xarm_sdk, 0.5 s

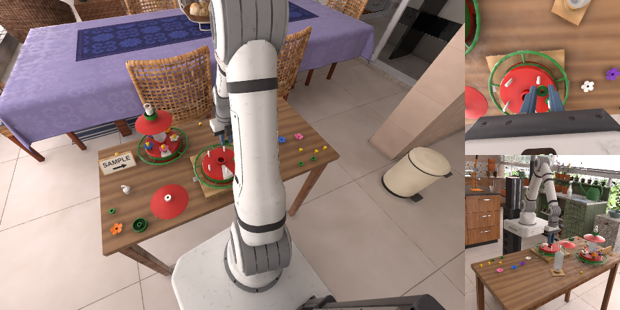R 475 -151 127, 0 0 -100, -11 -99 0, 22. Base. Head -31 52. Camera -12 112 740, 53 -32 -79, -51 -86 0
arm.set_servo_cartesian([474.8, -150.7, 126.8, 179.9, -0.1, -6.5])
arm.set_gripper_position(168)
base.move(0.0, 0.0, 0.0)
head.move(-30.9, 51.9)

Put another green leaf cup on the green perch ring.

arm.set_servo_cartesian([481.9, -142.3, 124.4, 180.2, -0.2, -6.5])
arm.set_gripper_position(0)
base.move(0.3, 0.0, 0.0)
head.move(-30.8, 52.0)
